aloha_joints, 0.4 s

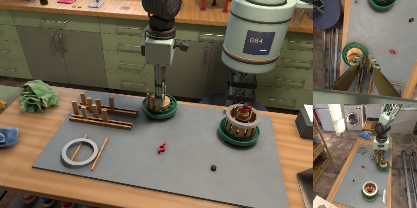R joints 35 48 113 1 19 54, 616 -401 114, 0 0 -100, 100 0 0, 14. Torso joints 149. Camera 1368 -293 687, -77 -12 -62, -17 99 1
[0.603, 0.845, 1.968, 0.018, 0.327, 0.950, 0.08, 0.149]

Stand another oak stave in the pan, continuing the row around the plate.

[0.603, 0.833, 1.970, 0.018, 0.337, 0.948, 0.08, 0.149]
